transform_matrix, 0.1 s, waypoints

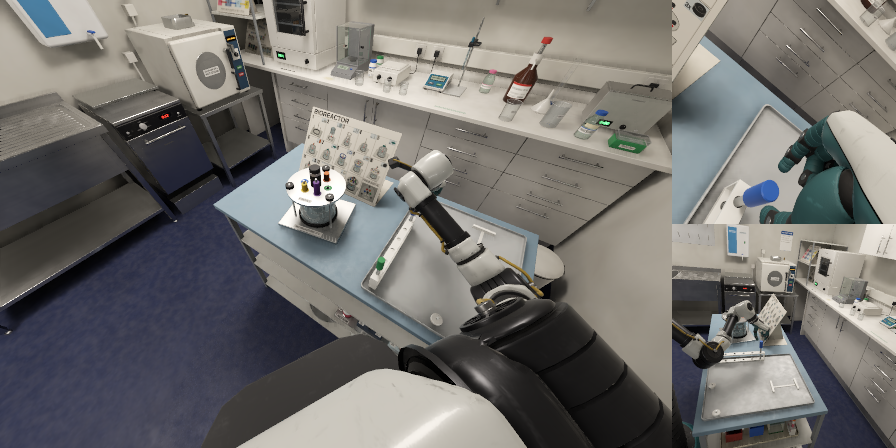R 435 -513 164, -1 0 -100, 56 -83 -1, 21, tips 15 22 124, 15 71 125, 6 44 74, -10 41 66, -22 39 59. Base. Head -25 50. Camera 61 -38 688, 58 -27 -77, -42 -91 0
matrix: 0.830 0.557 -0.008 0.435 0.557 -0.830 0.003 -0.513 -0.005 -0.007 -1.000 0.164; gripper: 0.021; thumb: 0.015 0.022 0.124; index: 0.015 0.071 0.125; middle: 0.006 0.044 0.074; ring: -0.010 0.041 0.066; little: -0.022 0.039 0.059
base: 0.000 0.000 0.000
head: -0.437 0.871

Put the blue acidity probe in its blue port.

matrix: 0.827 0.563 0.000 0.434 0.563 -0.827 0.012 -0.513 0.006 -0.010 -1.000 0.149; index: 0.014 0.072 0.125; middle: 0.007 0.044 0.073; little: -0.022 0.040 0.059
head: -0.435 0.872
